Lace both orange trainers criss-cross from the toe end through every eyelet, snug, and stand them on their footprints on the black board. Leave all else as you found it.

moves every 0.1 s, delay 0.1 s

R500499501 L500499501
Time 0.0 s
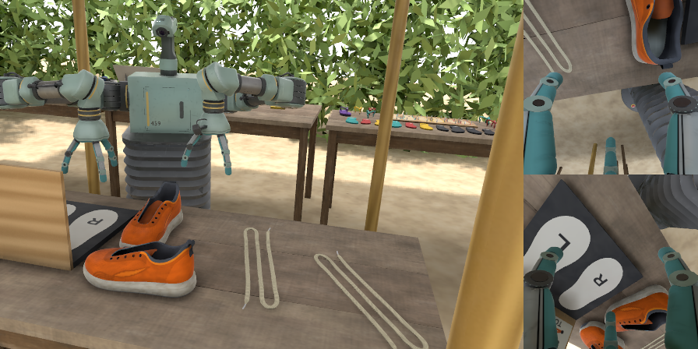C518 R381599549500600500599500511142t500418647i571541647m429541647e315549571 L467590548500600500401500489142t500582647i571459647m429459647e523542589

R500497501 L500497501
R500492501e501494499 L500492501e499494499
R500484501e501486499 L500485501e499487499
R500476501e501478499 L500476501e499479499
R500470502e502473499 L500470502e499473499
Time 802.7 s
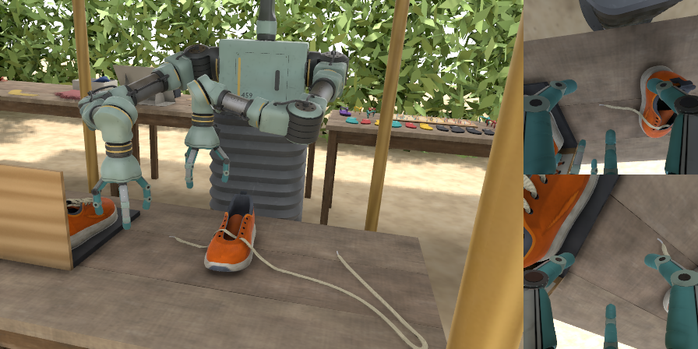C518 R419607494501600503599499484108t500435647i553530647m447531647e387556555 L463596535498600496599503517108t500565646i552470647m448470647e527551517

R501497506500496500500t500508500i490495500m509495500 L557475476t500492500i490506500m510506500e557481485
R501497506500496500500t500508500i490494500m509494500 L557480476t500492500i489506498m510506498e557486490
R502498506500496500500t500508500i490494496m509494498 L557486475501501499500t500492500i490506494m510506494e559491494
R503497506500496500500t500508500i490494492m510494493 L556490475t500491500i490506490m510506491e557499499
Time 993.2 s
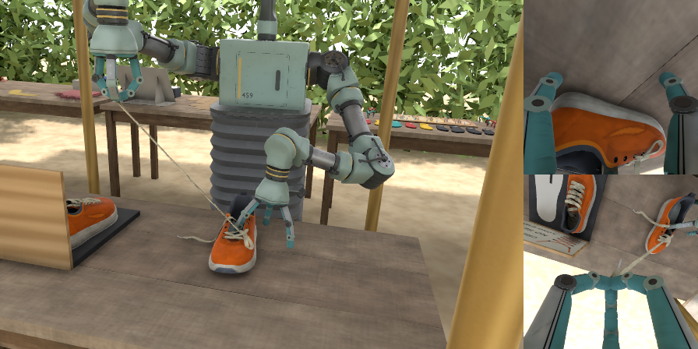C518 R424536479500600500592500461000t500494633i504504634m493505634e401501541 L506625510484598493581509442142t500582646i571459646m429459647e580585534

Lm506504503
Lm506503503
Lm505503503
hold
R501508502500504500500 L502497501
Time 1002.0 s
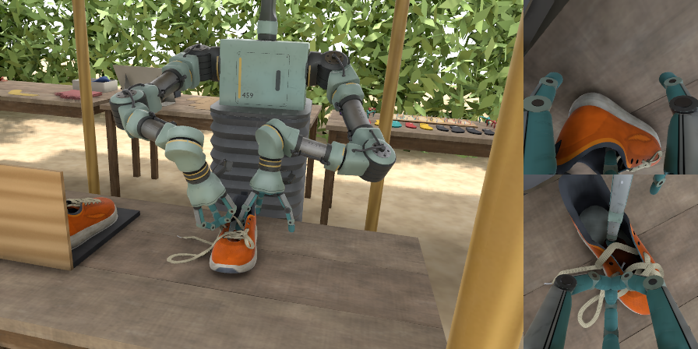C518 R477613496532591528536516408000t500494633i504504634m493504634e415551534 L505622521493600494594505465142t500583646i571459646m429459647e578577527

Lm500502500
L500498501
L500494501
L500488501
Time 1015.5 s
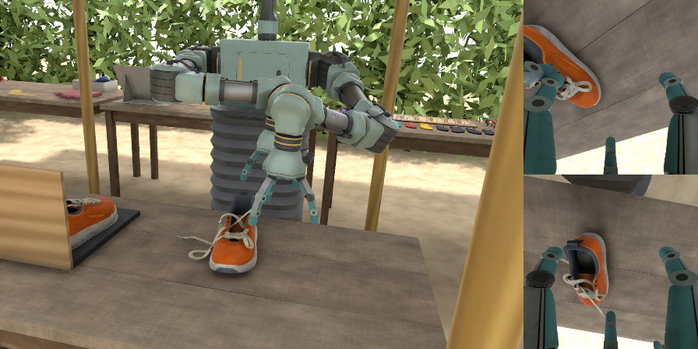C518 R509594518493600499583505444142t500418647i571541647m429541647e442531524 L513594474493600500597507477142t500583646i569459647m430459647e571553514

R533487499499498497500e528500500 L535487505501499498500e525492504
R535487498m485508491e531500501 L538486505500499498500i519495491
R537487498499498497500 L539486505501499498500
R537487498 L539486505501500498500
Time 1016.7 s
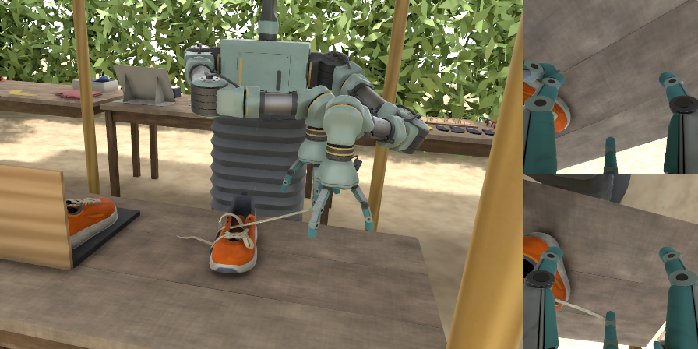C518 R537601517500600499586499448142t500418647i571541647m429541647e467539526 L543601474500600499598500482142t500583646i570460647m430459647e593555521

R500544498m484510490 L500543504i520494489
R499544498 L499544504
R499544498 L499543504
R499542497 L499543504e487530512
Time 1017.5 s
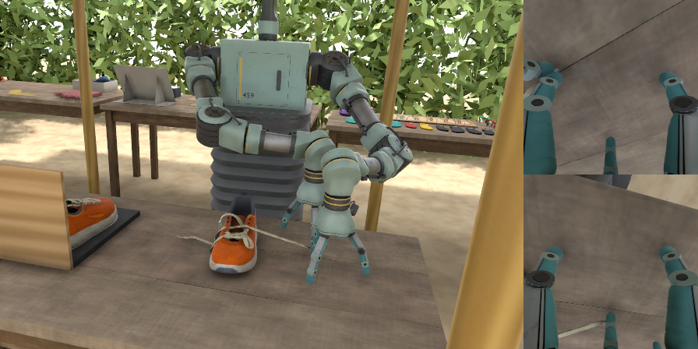C518 R538628518500600498586499448142t500418647i571541647m426543646e469559532 L544628473500600500598500482142t500583646i574459645m430459647e588574528

R498496518e497504501 L498495483
R499490515m495503496 L499489487i507496495
R500483511m503498502 L499482492i496501503
R500470506m511494507 L500470497i486504508
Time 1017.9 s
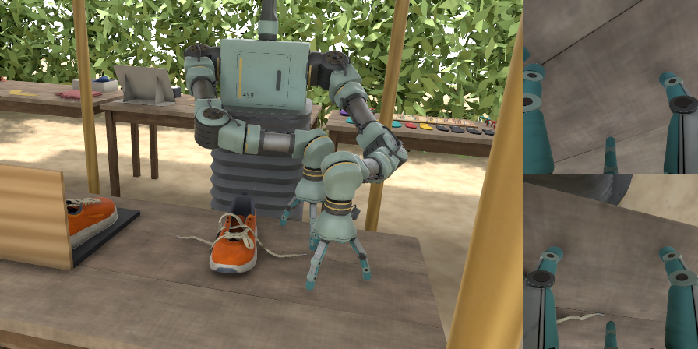C518 R537627523500600498586499448142t500418647i571541647m416549638e468560532 L543627468500600500598500481142t500583646i588453637m430459647e584573526

R500462503m512493507 L500462500i485505509
R499468502m509495505 L499467501i488504506
R499481501m505497503 L499481502
hold
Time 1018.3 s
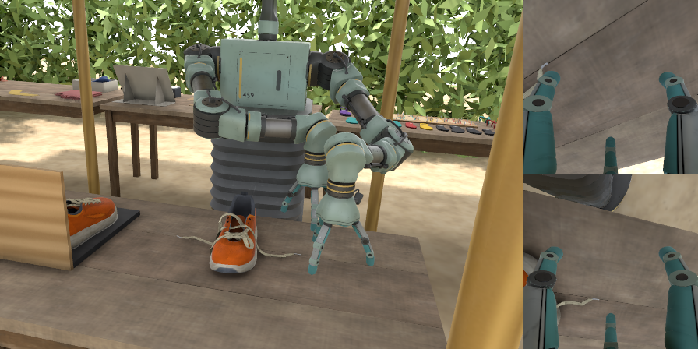C518 R538617524500600498586499448142t500418647i571541647m427542646e468553529 L544616467500600500598500481142t500582646i573458646m430459647e586567523

R499498501
hold
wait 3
L498497501
R498499501
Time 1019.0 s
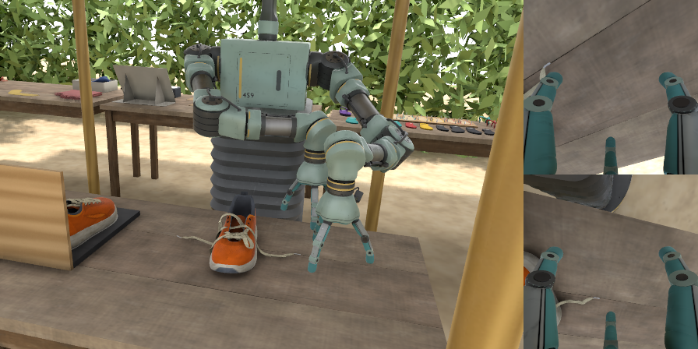C518 R538616524500600498586499448142t500418647i571541647m429541647e468552529 L543616467500600500598500481142t500582646i571459647m430459647e586566523

hold
hold
hold
R493482498t500504500i496498500m504498500 L493481505
R485465495500497500500t500512500i489494500m510494500 L487467508
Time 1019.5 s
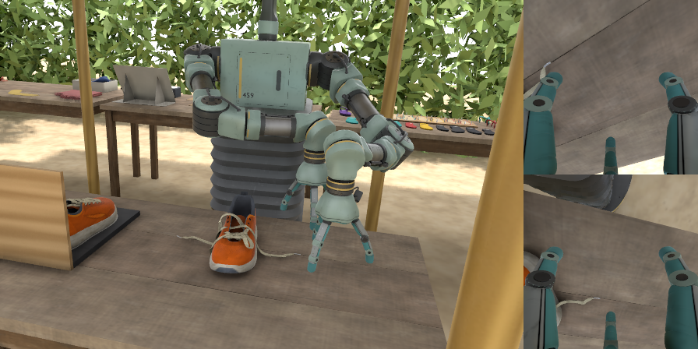C518 R537616524500600498586499448142t500418647i571541647m429541647e467552529 L543616467500600500598500481142t500582646i571459647m430459647e586566523

R472450493500486500500m509494500 L487466509
R461448494501472500500t500509499i491495499m509495499e463472488 L491481508
R453451495501462501500t500506499i491495499m509495499e456476490 L495493506
R450455495500459501500t500506500i490494500m509495500e454483494 L495497506500501500500
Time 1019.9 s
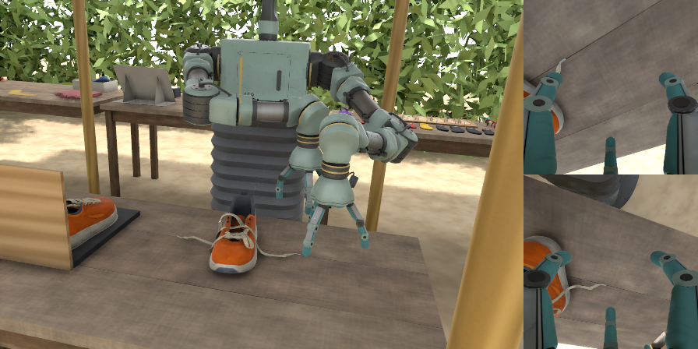C518 R530603522500600498592499460123t500430647i560535647m440534647e460542525 L540607469500600500598500481142t500582646i571459647m430459647e587561521

R448463495500460501500t500506500i489494500m510494500 L495498507500502500500
R447469495500462501500t500507500i489494500m511494500 L495498509
R446479495501463501500t500507500i489494500m510494500 L494499510500502501500
R445486495501464501500t500508500i489494498m510494499 L493498510499502501500
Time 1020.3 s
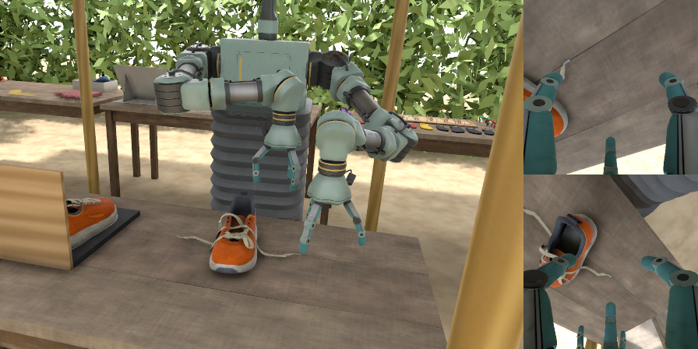C518 R513590520500600498600500506098t500438647i547527646m452528647e443537524 L538607471500600500598500479142t500582646i571459647m430459647e587561521

R446496495501466501500t500508500i490494494m510494495e451515510 L492498511499503501500
R448504496500467501500t500509500i490494490m510494491e454522513 L492498511499503501500
R452511496500469500500t500509500i489493489m512493488e459530516 L492498512500503501500
R456515496500470500500t500511495i490494492m510494491e463531518 L492497513500503501500
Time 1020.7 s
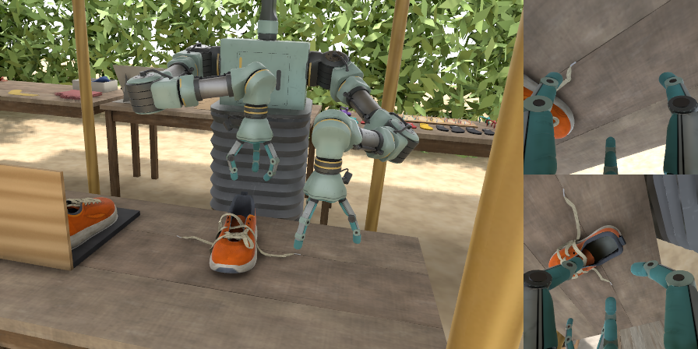C518 R495588519500600499589500546070t500449647i533519641m466520642e426540527 L536607474498600499597501477142t500582646i571459647m430459647e588562522

R460519497500472501500t500512491i491494496m509495495e468533519 L491497514500503501500
R463522497500473501500t500511488i492495498m508495498 L491498515499503501500
R467524498500474501500t500513490i489494499m511493499 L490498515499503501500
R470524498500476500500i495498500m510494500 L490498515499504501500e497506502
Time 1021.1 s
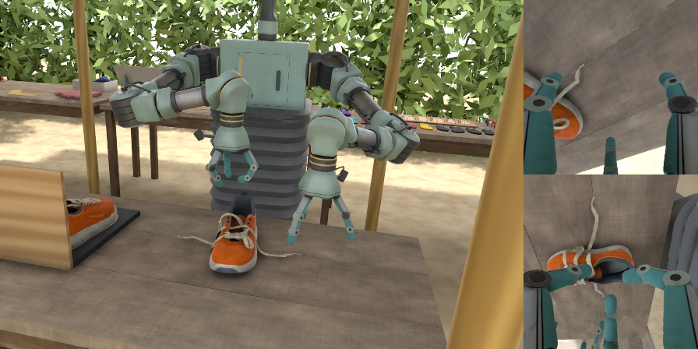C518 R481594517500600499569500573042t500464638i522512633m477513633e414550534 L533606478497600499596502473142t500582646i571459647m430459647e589562522

R473524498500477500500t500507498i496498500m505498500 L489498516499504501500
R475523498500478500500t500505500i497498500m503499500 L488498516499504501500
R478523499500480500500t500505500i497498500 L488497517499504501500
R480522499500481501500t500506500 L488498517500504502500
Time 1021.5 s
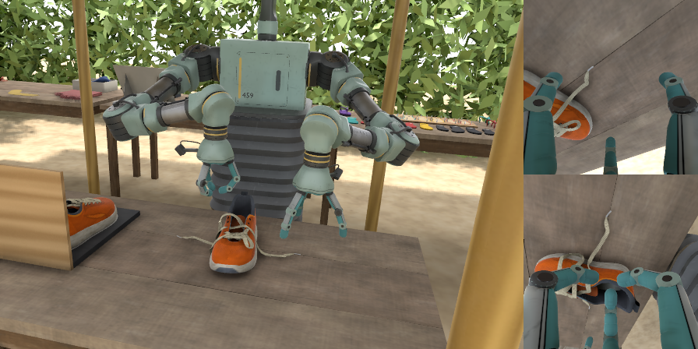C518 R471602517501600500546500589024t500474633i515509633m486508633e408561541 L530606483496600498595503469142t500582646i571459647m430459647e589564523

R482521499500483500500t500506500 L488498518500504502500
R484519499499483500500t500505500 L488498519499504502500
R485518499499485500500t500505500e494517515 L487498520499505501500
R487516500499486500500t500501499i497498498m503498498e496515513 L487498520499505501500
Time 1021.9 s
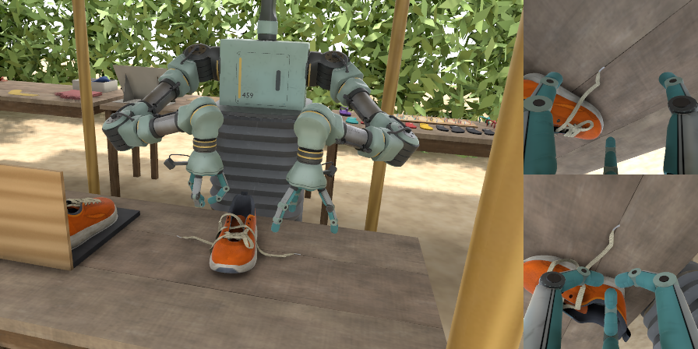C518 R465610516500600500526500597017t500481633i513508633m487508633e405569548 L526606489494600497593505465142t500582646i571459647m430459647e589564524

R489515500500487500500t500502500i499500500m500499500 L486498520499505501500
R490514500500488500500i500500501 L486498520499505502500
R491512500500490500500i501501501 L486497521499505502500
R491511500500491500500 L486497522499505502500
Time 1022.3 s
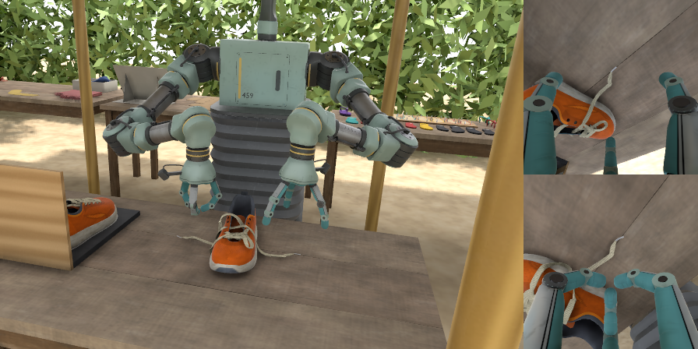C518 R460616516500600500510500599013t500484632i512507632m487507632e403574553 L522606496492600496591505459142t500582646i571459647m430459647e589565524

R493509501500492500500m500501500 L485497522499506501500e493506500
R494508500500493500500 L485498523498506501500
R495506501500494500500 L484498523498506501500
R496505500499496500500 L484498523498505502500
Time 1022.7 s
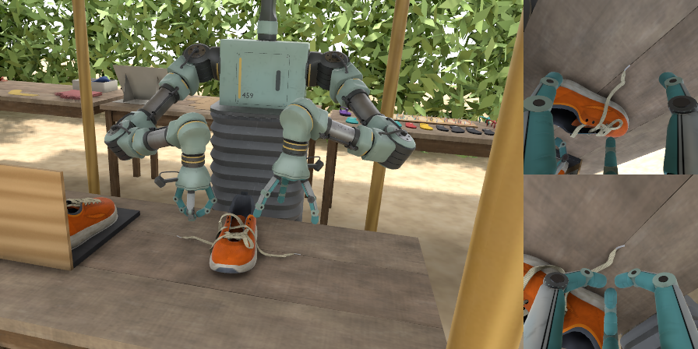C518 R458619516500600501500499600014t500485633i513508633m487507633e403578556 L517605503490599495588507453142t500582646i571459647m430459647e587567524

R497504500499497500500 L484497523499506502500
R498503501500497500500 L484497524499506502500
R499501501 L484497525499506502500
L484498524498506502500
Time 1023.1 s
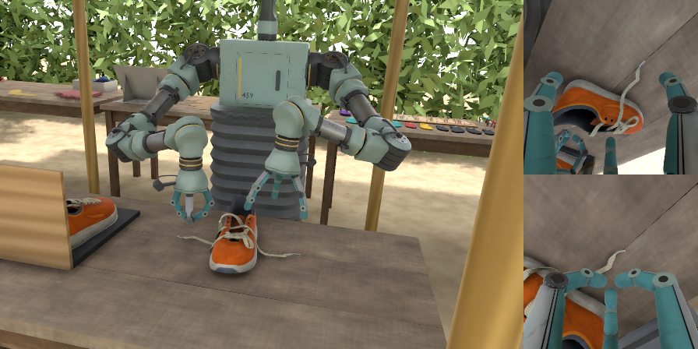C518 R456622515501600500495500600014t500485633i513508633m487508633e403580558 L511605511488599494585507447142t500582646i571459647m430459647e585568523

R500499501 L489498517
R500499501
hold
hold
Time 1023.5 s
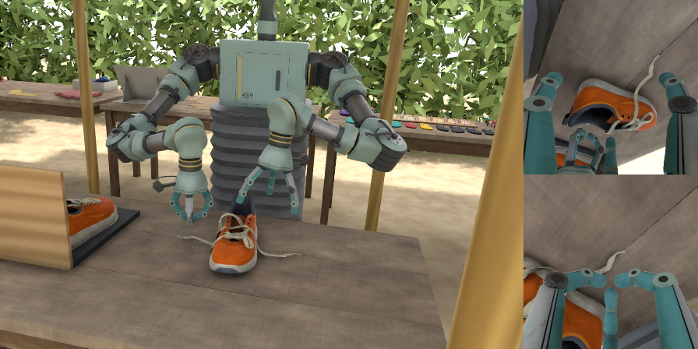C518 R456622515501600501494499600014t500485633i513508633m487508633e403580558 L507605517486599493582508443142t500582646i571459647m430459647e582568523

hold
hold
R501498501
L501500501
Le498505503
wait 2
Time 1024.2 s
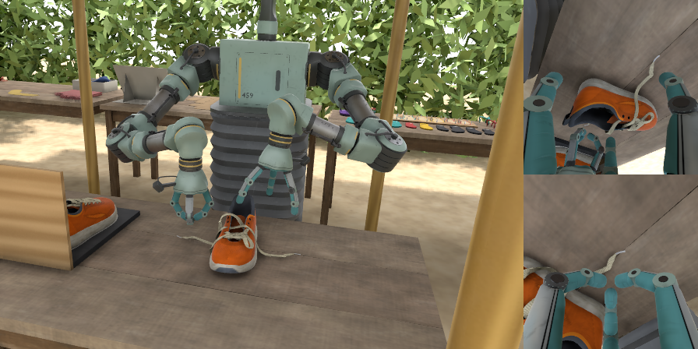C518 R456622515501600501494499600014t500485633i513508633m487508633e403580558 L507605517486599493582508443142t500582646i571459647m430459647e582569523

hold
R501517501500502500500
R501533501500503500500e516530518
R501536502500503501500e517532520
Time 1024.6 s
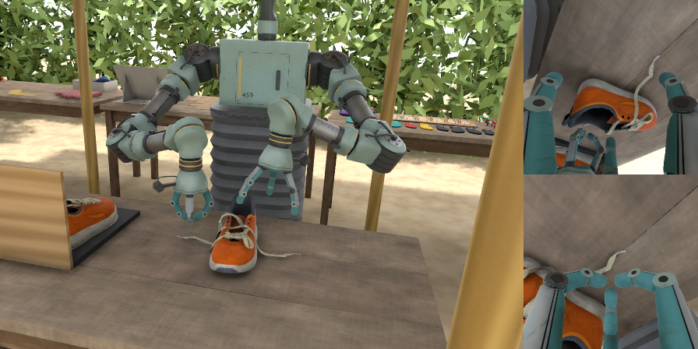C518 R456622515501600500495500600014t500485633i513508633m487508633e404581558 L507605517486599493582508443142t500582646i571459647m430459647e582569523

R500524502
R500512501 L500498501
R500508501
hold
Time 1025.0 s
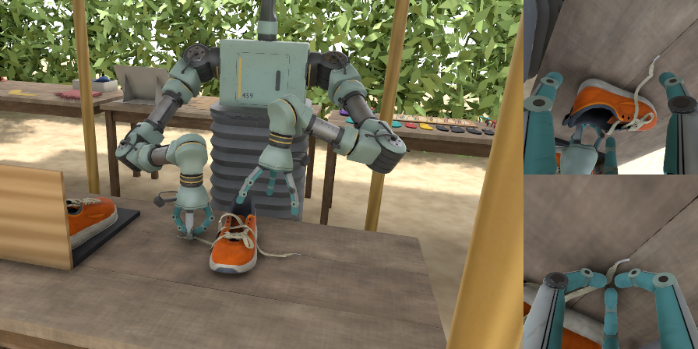C518 R457633515500600501497499600014t500485633i513508633m487508633e408589563 L507605517486599493582508443142t500582646i571459647m430459647e582569523

hold
hold
hold
Rt500505500i496497500m504497500
hold
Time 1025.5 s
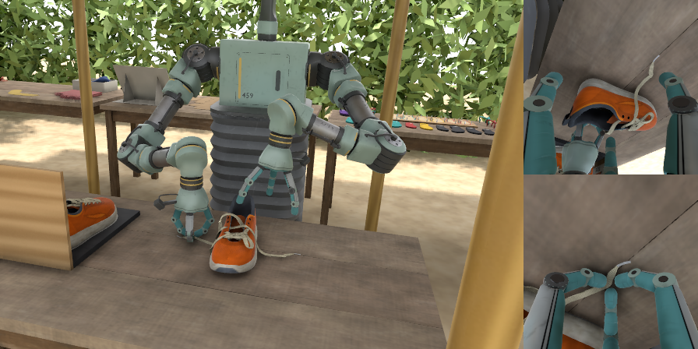C518 R457634515500600500497500600014t500485633i513508633m487508633e409590564 L507605517486599493582508443142t500582646i571459647m430459647e582569523

Rt500505500i495497500m504497500
Rt500505500i495497500m505497500
R500499501t500505500i495497500m505498500
Rt500505500i495497500m505497500
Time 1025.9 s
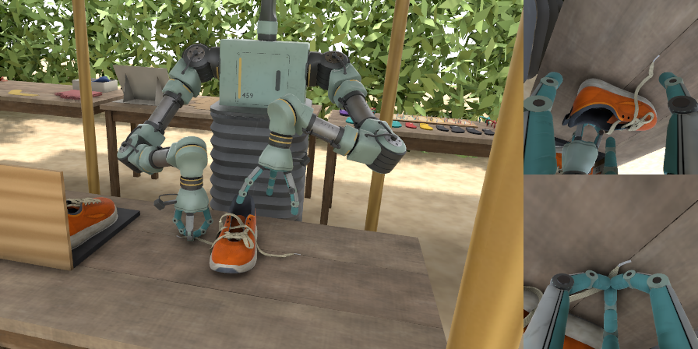C518 R457634515500600500497500600001t500492633i507504633m492504633e409590564 L507605517486599493582508443142t500582646i571459647m430459647e582569523

R500500501t500506499i495497499m505497499
Rt500501499i494496499m502499499
Rt500504497i495497496m505497496
Rt500506496i492495494m508495494
Rt500507495i492495493m509495493
hold
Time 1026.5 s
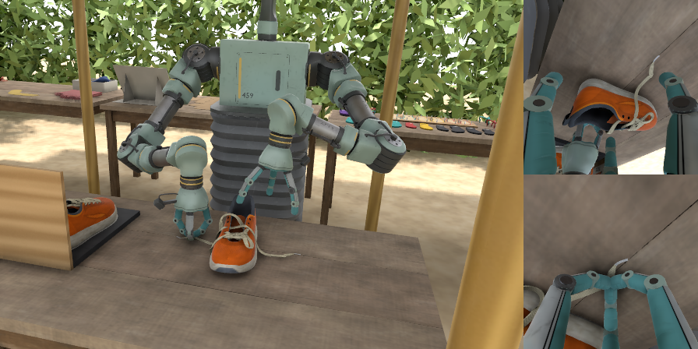C518 R457634515500600500497500600000t500493634i506504635m493504634e409590564 L507605517486599493582508443142t500582646i571459647m430459647e582569523

hold
R500487500500509500500
R498473497500517500500
R495456488499524500500
R492446480500526500500
